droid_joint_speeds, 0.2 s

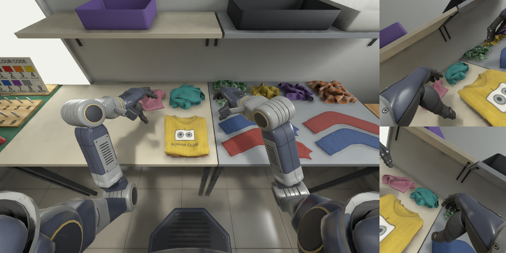R joints 37 37 -47 123 25 -83 24, 504 -115 939, 33 24 -91, 91 17 38, 72, tips 15 3 125, 21 90 125, 4 90 125, -13 91 121, -27 89 109. L joints 9 27 0 122 28 -94 -6, 497 157 939, 31 -26 -91, -90 23 -38, 93, tips 15 7 124, 21 -101 126, 4 -101 125, -12 -101 122, -28 -101 104. Torso joints 470. Base. Head 0 52. Camera 108 0 1324, 61 0 -79, 0 -100 0

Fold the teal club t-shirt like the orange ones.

[0.00, 0.01, 0.00, -0.05, 0.01, 0.03, -0.01, 0.24, 0.000, 0.000, 0.000, 0.000, 0.000, 0.000, 0.000, 0.000, 0.000, 0.000, 0.000, 0.000, 0.000, 0.000, 0.000, -0.01, 0.01, -0.01, -0.05, -0.01, 0.03, -0.01, 0.03, 0.000, 0.000, 0.000, 0.000, 0.000, 0.000, 0.000, 0.000, 0.000, 0.000, 0.000, 0.000, 0.000, 0.000, 0.000, 0.000, 0.001, 0.000, 0.00, 0.00, 0.00]
